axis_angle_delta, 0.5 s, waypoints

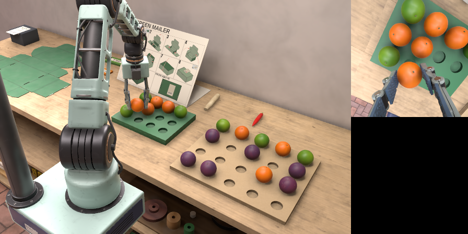R 496 246 101, -1 0 -100, 69 -72 0, 51. Base. Camera -401 -537 842, 69 46 -56, 56 -83 0

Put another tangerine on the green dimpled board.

position: -0.1 -0.2 -2.4; rotation: 0.77 -0.22 0.60 0.8; gripper: 4.8
base: 0.0 0.0 0.0
